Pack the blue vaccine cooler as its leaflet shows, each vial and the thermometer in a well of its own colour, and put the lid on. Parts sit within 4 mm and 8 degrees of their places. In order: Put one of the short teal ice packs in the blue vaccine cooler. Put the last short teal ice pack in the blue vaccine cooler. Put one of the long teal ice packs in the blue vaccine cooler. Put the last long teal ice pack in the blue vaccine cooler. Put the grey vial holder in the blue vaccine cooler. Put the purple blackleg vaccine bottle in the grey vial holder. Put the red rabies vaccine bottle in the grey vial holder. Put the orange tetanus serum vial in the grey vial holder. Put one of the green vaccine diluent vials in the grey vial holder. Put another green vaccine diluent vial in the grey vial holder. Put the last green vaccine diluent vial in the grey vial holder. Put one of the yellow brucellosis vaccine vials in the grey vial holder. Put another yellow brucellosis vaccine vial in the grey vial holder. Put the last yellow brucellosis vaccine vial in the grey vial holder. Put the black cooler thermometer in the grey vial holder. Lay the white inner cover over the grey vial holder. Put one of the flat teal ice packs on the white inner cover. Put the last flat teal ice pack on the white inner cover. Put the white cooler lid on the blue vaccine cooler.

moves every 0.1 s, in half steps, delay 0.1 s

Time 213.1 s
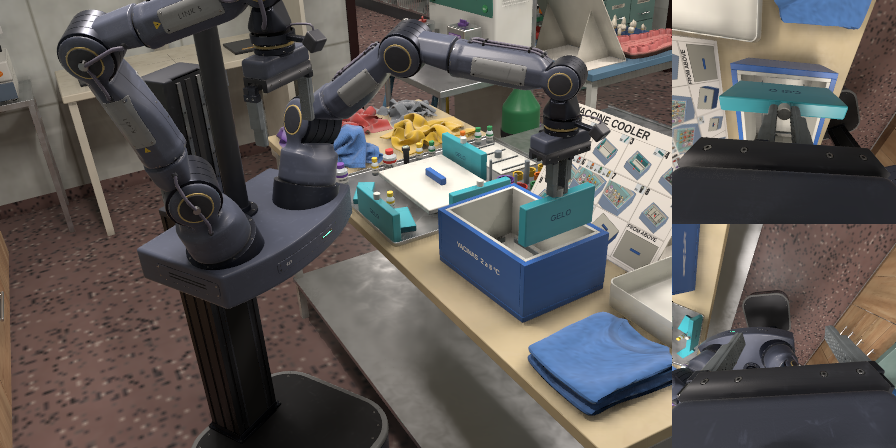C528 R471596511500600500443500418110e397557525 L595658551500600500410500456017e527587590

hold
hold
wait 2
L499498503
L500498504
hold
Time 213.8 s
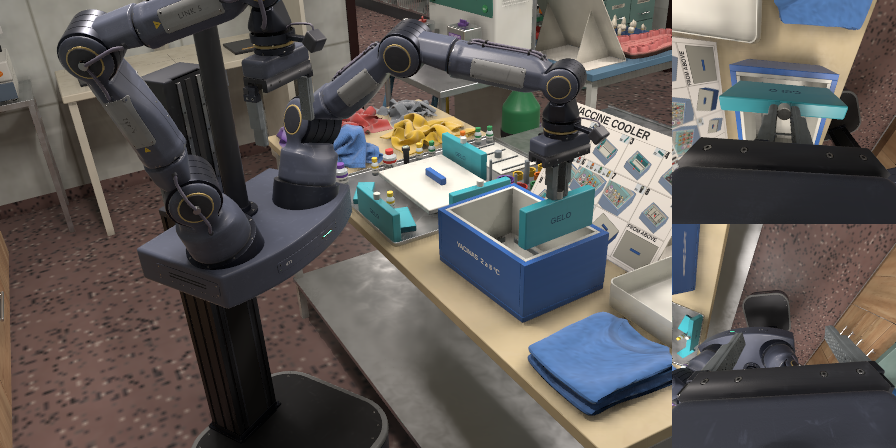C528 R471596511500600500443500418110e397557525 L595658552500600500411500455017e527587590

L499496503
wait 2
L500512500
L499528498
L499548498
L499558498
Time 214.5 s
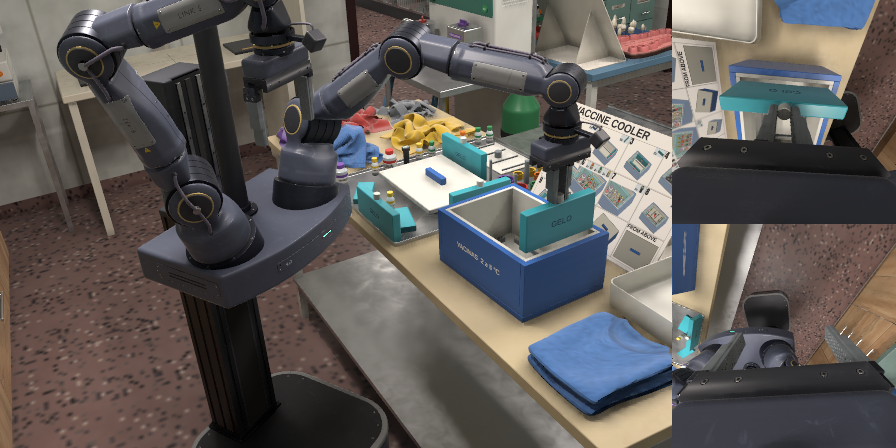C528 R471596511500600500443500418110e397557525 L595662551500600500411500455017e528589589

L500568500
L499572498497500499500e508528483
L499570498e508528483
L497568499
L500556500
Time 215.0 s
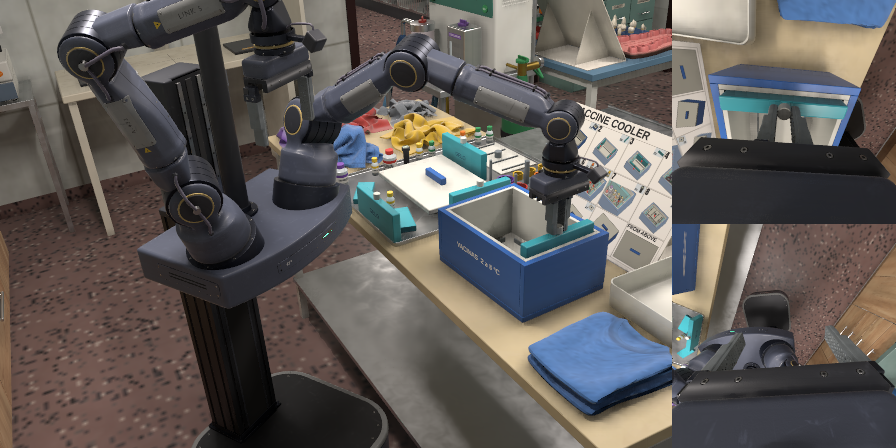C528 R471596511500600500443500418110e397557525 L596681551500600500411500455017e531596585

L500544500
L498532501
L498526501
L498514501
hold
